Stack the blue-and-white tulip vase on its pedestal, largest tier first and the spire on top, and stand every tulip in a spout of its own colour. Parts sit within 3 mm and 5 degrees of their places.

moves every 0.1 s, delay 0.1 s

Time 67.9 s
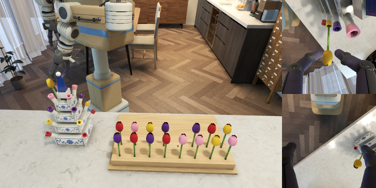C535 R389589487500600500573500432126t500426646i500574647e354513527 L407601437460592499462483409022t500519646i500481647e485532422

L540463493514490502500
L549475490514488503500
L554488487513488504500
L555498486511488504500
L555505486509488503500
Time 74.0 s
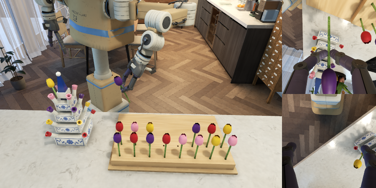C535 R389589487500600500573500432126t500426646i500574647e354513527 L475606419451587503525517405001t500509646i500491647e543541460

L448491523500514498500
L447491523498514498500
L448492522497513499500
L446491521497513500500
L445492520496514500500
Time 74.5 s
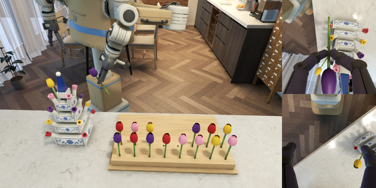C535 R389589487500600500573500432126t500426646i500574647e354513527 L448602430456589511502514401001t500509646i500491647e529541441

L446492518494514500500
L445492517492514500500e447494466
L445491516491513501500
L446489514489513502500
L447488512488514503500e444488484
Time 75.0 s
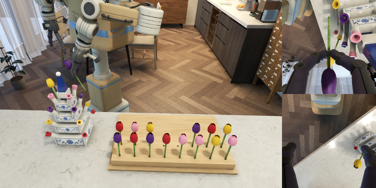C535 R389589487500600500573500432126t500426646i500574647e354513527 L419599437459591509477499403001t500509646i500491647e500538424

L449487508488513503500e447484490
L454487504490511503500e456480496
L464489500492508503500e468483500
L475491495494505502500
L487497494496503502500
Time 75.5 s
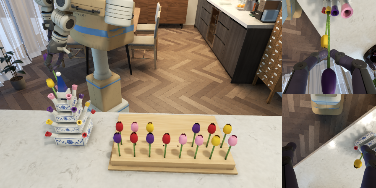C535 R389589487500600500573500432126t500426646i500574647e354513526 L398594437456590502461483410001t500509646i500491647e479530422

L497504495
L502507497
L502504500
L501500502499500500500
hold
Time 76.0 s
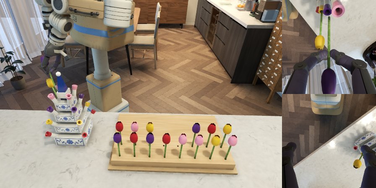C535 R389589487500600500573500432126t500426646i500574647e354513527 L397596435455589501460481410001t500509646i500491647e479531421

hold
hold
L502503499503499500500
L504509497505498500500
L506514495
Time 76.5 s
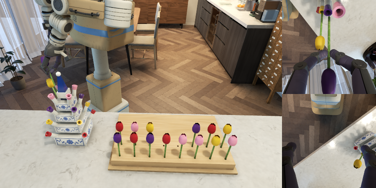C535 R389589487500600500573500432126t500426646i500574647e354513527 L398598434455589503461484409001t500509646i500491647e481533421

L506516496501500500500
L506517496
L506516496
L505513497
L504509498i500511495
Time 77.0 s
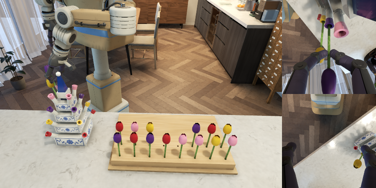C535 R389589487500600500573500432126t500426646i500574647e354513527 L401607431455589504461485409001t500509646i500491647e484538421

L502505500
hold
L500498502
hold
Lt500496498i500508496
Lt500499500i500503499
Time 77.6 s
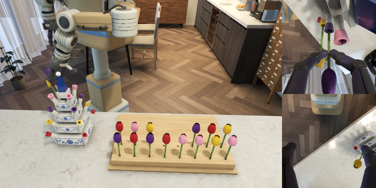C535 R389589487500600500573500432126t500426646i500574647e354513527 L401608431455589504461485409001t500509646i500491647e485539421

Lt500501500i500499500
Lt500503500i500497500
Lt500505500i500495500
Lt500511499i500489499
Lt500508500i500491500
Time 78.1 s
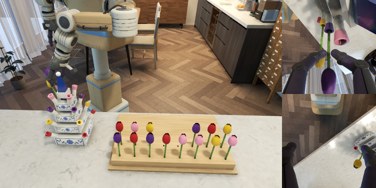C535 R389589487500600500573500432126t500426646i500574647e354513527 L401608431455589504461485409012t500515646i500486647e485539421

Li500494500
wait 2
L501497502
L504490501
L508482502
L513479505
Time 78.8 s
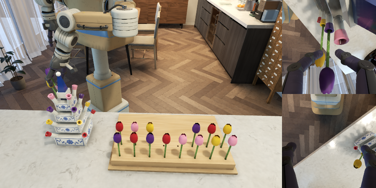C535 R389589487500600500573500432126t500426646i500574647e354513527 L402606431455589504461485409023t500520646i500481647e487538421

L516483511
L518496521503498502500
L519511529507496505500
L519519529510494509500
L517521524512493511500
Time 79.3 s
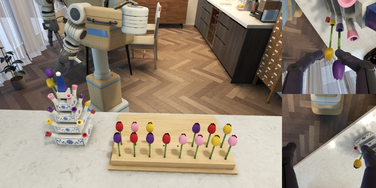C535 R389589487500600500573500432126t500426646i500574647e354513527 L411605440450586508465488407023t500520646i500481647e500541424

L516521518513492512500
L514521515513490513500
L514519511513489513500
L514519510512489513500
L515520507511489513500
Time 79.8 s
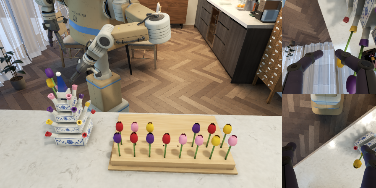C535 R389589487500600500573500432126t500426646i500574647e354513527 L418615447431571515483505402023t500520646i500481647e520548434

L516521506510488512500
L517521504510487512500
L518521503509486512500
L519521500508485511500
L520521498507484511500
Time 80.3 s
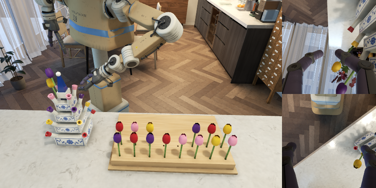C535 R389589487500600500573500432126t500426646i500574647e354513527 L427626449416553509502521402023t500520646i500481647e527551440

L521520495506483510500
L522519493505482508500
L522517490503481507500
L522515488502481506500
L523513486501480505500
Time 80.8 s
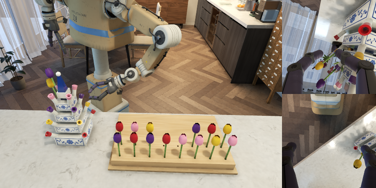C535 R389589487500600500573500432126t500426646i500574647e354513527 L438637444409540486528532409023t500520646i500481647e524562440

L523512484501479504500
L522510483500478502500e500524511
L519507482499479501500e503520514
L519505481498479499500e505517515
L519504481497479498500e505515515
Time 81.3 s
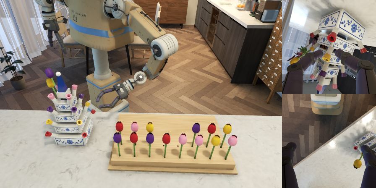C535 R389589487500600500573500432126t500426646i500574647e354513527 L450643434418536455556534425023t500520646i500481647e524573446

L517502482497479497500e505514514
L516501482497479496500e504514515
L515500483497480496500e503514515
L514499484496481495500e504515517
L513498484496481495500e505517522
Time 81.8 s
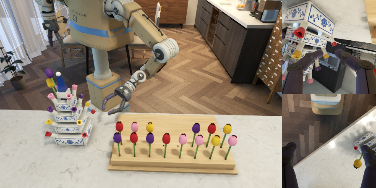C535 R389589487500600500573500432126t500426646i500574647e354513527 L460644424442538428581526448023t500520646i500481647e527580454

L512498485496481494500e505518526
L512497485497480494500e502521530
L511497485496480494500e498525533
L511497485496481494500e493527534
L511496484496482493500e488528534
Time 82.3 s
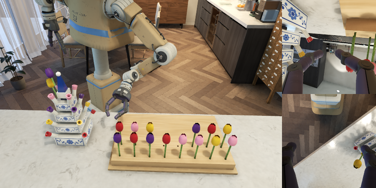C535 R389589487500600500573500432126t500426646i500574647e354513527 L467644415473537411596514477023t500520646i500481647e527592470

L511496482496481493500e481528531
L512496479496481493500e475528527
L512498474497483494500e472525519
L512501469497485495500e472521512
L510503469498491497500e479513505
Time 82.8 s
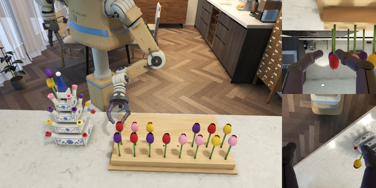C535 R389589487500600500573500432126t500426646i500574647e354513526 L474643402507533406600502508023t500520646i500481647e515605482

L507505472e487508502
L504505478500499500500e494503497
L502504484
L501501491
hold
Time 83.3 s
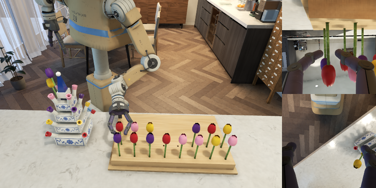C535 R389589487500600500573500432126t500426646i500574647e354513527 L477647390514532406599500515023t500520646i500481647e511607481

hold
hold
Lt500494500i500506500
hold
Lt500494500i500506500
Lt500494500i500506500
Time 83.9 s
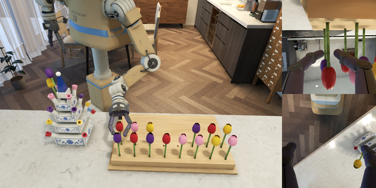C535 R389589487500600500573500432126t500426646i500574647e354513527 L477647389513532406599500514014t500515646i500485647e511607481

Lt500494500i500506500
Lt500494500i500506500
Lt500494499i500507499
Lt500497499i500505498
Lt500494497i500510495
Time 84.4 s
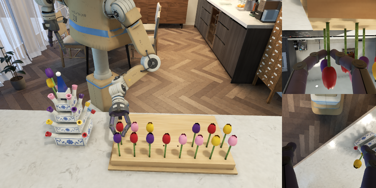C535 R389589487500600500573500432126t500426646i500574647e354513527 L477647389513532406599500514003t500509647i500490648e511607481

hold
Lt500492497i500511496e497502505
L499498502i500510496e493506515
Le489509523
Le487509525
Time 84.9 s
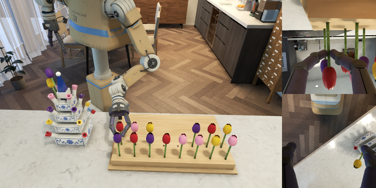C535 R389589487500600500573500432126t500426646i500574647e354513527 L477647389513532406599500514001t500508647i500491647e509609486

Le485508525
L500493502e486506521
L500483501e493503514
L500475501
L500473502
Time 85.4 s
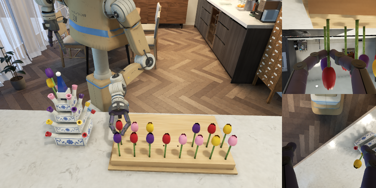C535 R389589487500600500573500432126t500426646i500574647e354513526 L477642389513532406599500514001t500508647i500491647e504611495

L496474500500501500500
L488475496
L477474491502503501500
L466472487504506501500
L460468485506509502500
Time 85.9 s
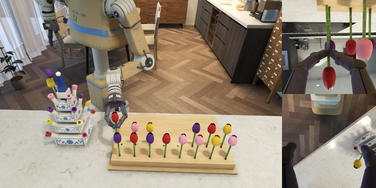C535 R389589487500600500573500432126t500426646i500574647e354513527 L471630387510534407599501511001t500508647i500491647e500612490

L456466484508512503500
L455467485510515503500
L455468486510516502500
L455468487510517502500
L457471489510517501500e450503487
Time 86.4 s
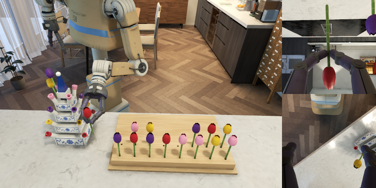C535 R389589487500600500573500432126t500426646i500574647e354513526 L447614378487548414599505487001t500508647i500491647e491612472

L459475492510517501500
L457479495510518501500
L456483497509519501500
L457486497509519501500
L461489497509518501500
